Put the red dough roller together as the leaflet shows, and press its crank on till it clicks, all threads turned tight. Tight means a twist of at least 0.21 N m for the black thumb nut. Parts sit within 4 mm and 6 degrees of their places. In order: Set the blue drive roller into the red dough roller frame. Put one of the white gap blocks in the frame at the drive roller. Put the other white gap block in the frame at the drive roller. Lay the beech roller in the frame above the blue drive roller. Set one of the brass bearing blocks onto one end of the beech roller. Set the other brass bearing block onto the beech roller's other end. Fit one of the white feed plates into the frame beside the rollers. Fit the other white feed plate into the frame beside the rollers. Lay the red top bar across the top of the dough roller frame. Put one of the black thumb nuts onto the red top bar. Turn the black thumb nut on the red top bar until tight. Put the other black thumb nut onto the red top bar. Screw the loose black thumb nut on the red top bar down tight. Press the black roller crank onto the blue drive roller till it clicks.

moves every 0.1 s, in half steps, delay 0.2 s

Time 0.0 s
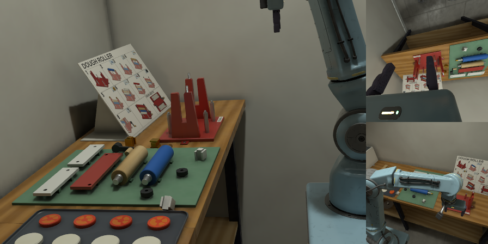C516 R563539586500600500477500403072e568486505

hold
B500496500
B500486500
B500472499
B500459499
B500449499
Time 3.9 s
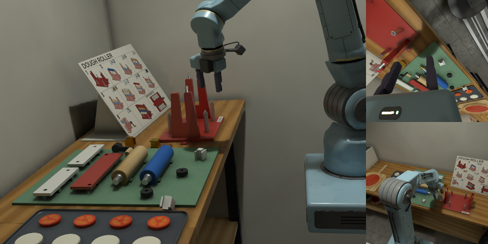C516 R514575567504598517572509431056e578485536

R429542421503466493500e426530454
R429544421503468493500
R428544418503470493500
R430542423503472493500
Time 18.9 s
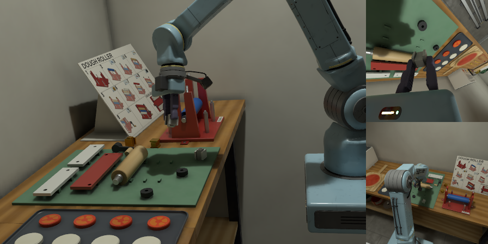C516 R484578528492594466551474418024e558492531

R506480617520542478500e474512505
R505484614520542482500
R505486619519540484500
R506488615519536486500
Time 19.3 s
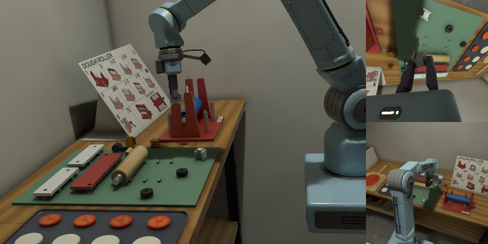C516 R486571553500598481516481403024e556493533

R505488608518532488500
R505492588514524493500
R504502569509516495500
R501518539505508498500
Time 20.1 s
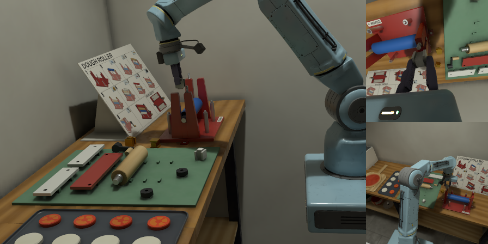C516 R488571588510599498478500402024e544499541

hold
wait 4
R499502497
R499508497502500501500
R500510500
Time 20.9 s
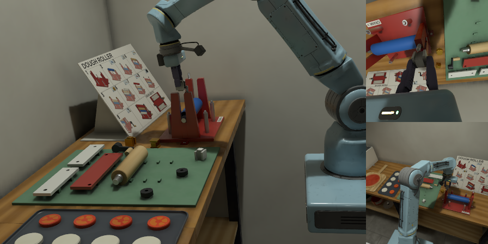C516 R488572588510600498478500402024e544499541

R500510500
R500510500
R500512500
R500510500
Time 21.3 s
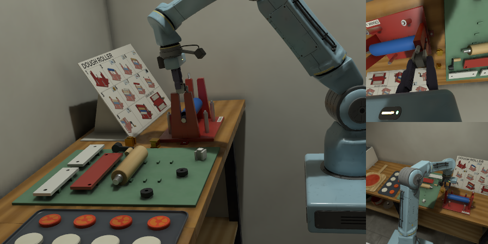C516 R488574588509600499479501402024e544499540

hold
hold
R500522500
R500544500e481514494
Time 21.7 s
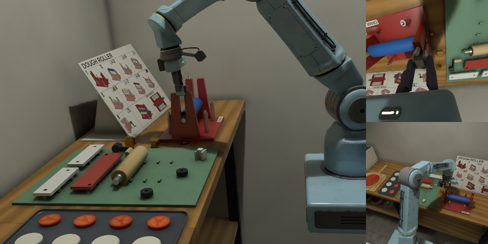C516 R488575588509600499478501402024e543500540

R500562500
R500568500
R500556500
R500538500
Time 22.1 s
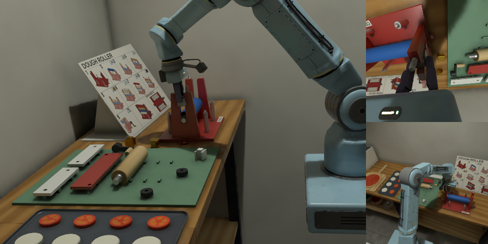C516 R488586588509600499479501402024e540502540

R500518500
R500506500500500500510
R499500497500500500508
hold
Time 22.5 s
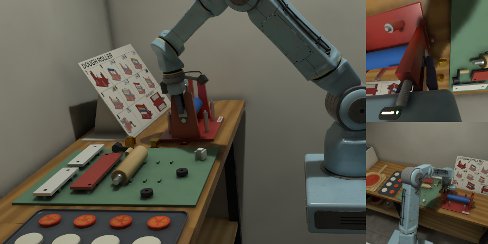C516 R488593588510600499479501402025e536505540

R499500497
hold
hold
hold
hold
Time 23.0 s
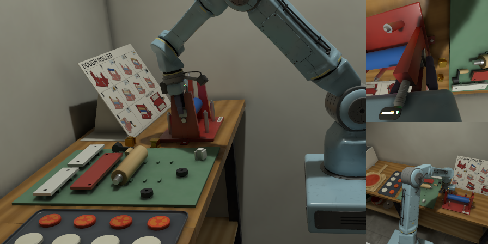C516 R488593588509600499479501402032e536505540

hold
R500478500
R501450498
R501420498
R500402496500502500500
R504412486500512500500
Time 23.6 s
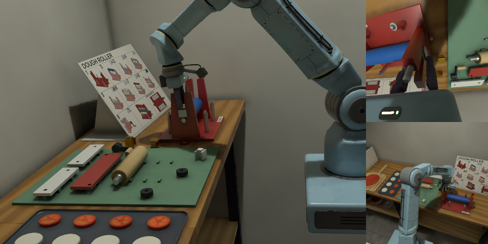C516 R488583587509600499479501402032e541502540

R506440474502526501500
R510478454502546501500e522484463
R513510438501562503500
R514530430500574504500
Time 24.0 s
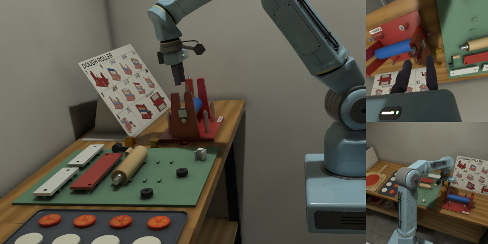C516 R489569583508600499464502407032e546498538

R516538431501584503503
R516544431501592503500
R515550433499598502500e506506440
R515556437497598503500e496514436
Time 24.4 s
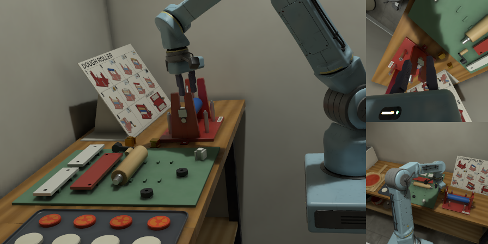C516 R492577566503600495413500451035e552495524

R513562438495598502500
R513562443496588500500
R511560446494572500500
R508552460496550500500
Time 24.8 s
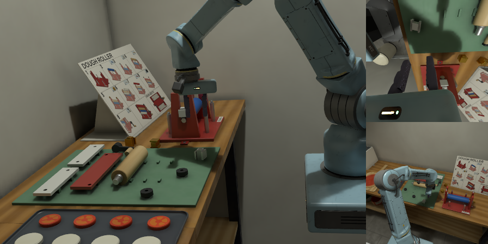C516 R495589554497600492401498513035e551498513

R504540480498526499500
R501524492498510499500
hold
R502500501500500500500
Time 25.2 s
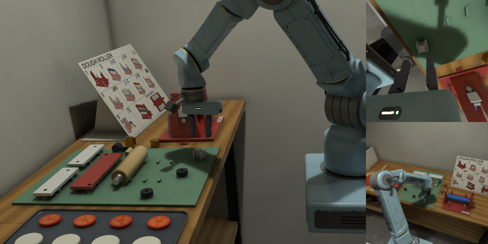C516 R496599546495599491411499545035e548503504

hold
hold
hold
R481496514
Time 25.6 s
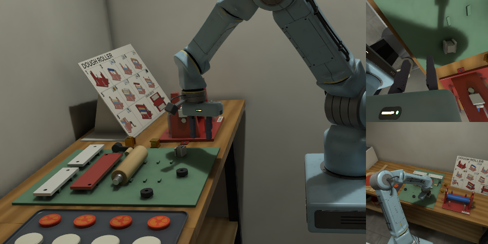C516 R497600546495599491411499545035e547503504

R460492529
R444490542
R440490545498502499500
R456502534
